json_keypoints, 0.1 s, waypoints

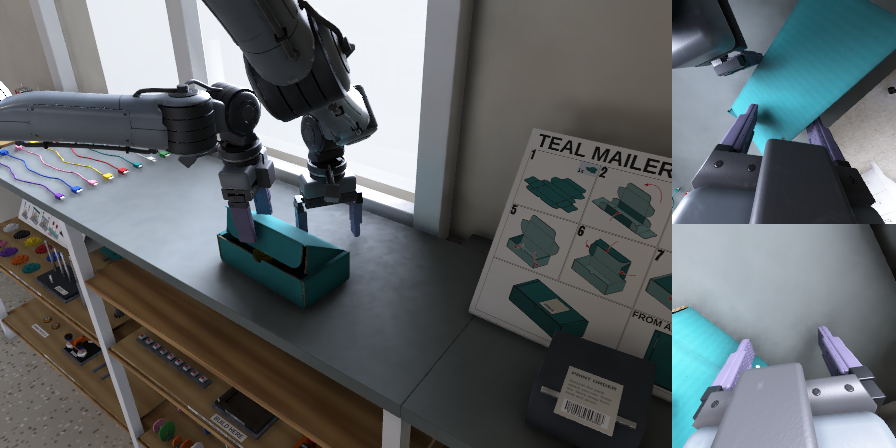R 500 -37 26, 0 0 -100, 83 -56 1, 93. L 369 19 95, 10 -1 -99, -90 -43 -9, 72. Base. Camera -153 -593 565, 66 54 -52, 63 -78 -2
{"right": {"points": [499.5, -36.5, 146.4, 453.4, -5.1, 26.1, 546.7, -68.4, 26.7]}, "left": {"points": [357.1, 19.5, 214.5, 328.2, -1.2, 91.0, 410.7, 38.5, 99.2]}, "base": [0.0, 0.0, 0.000]}

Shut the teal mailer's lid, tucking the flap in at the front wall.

{"right": {"points": [495.8, -37.1, 145.2, 449.6, -5.1, 24.9, 543.7, -68.6, 25.5]}, "left": {"points": [353.8, 20.7, 207.2, 327.5, -0.2, 83.3, 408.7, 39.1, 92.7]}}
